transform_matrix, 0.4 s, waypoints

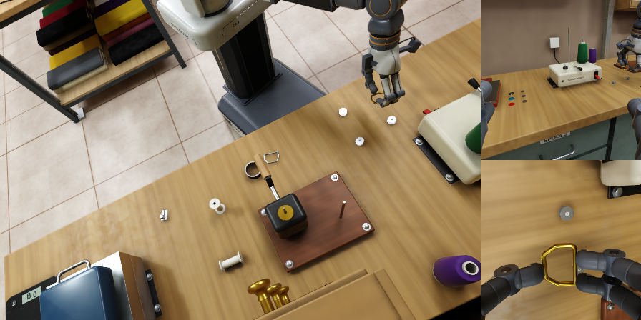R 648 -99 87, 24 -16 -96, 90 -33 28, 26, tips 0 -23 130, 12 20 131, -12 20 131. L 463 408 204, 80 -60 -7, -60 -79 -9, 126, tips 0 75 145, 12 -74 147, -12 -74 147. Camera 878 -541 779, -45 10 -88, 62 75 -23
right matrix: 0.366 0.899 0.242 0.648 0.929 -0.334 -0.162 -0.099 -0.065 0.283 -0.957 0.087; gripper: 0.026; thumb: 0.000 -0.023 0.130; index: 0.012 0.020 0.131; middle: -0.012 0.020 0.131
left matrix: 0.000 -0.602 0.799 0.463 -0.116 -0.793 -0.598 0.408 0.993 -0.092 -0.070 0.204; gripper: 0.126; thumb: 0.000 0.075 0.145; index: 0.012 -0.074 0.147; middle: -0.012 -0.074 0.147

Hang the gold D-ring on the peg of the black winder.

right matrix: 0.735 0.585 0.344 0.679 0.671 -0.701 -0.241 -0.169 0.101 0.408 -0.907 0.114; gripper: 0.011; thumb: 0.000 -0.016 0.127; index: 0.012 0.015 0.129; middle: -0.012 0.015 0.129
left matrix: 0.000 -0.602 0.799 0.463 -0.117 -0.793 -0.598 0.408 0.993 -0.093 -0.070 0.203
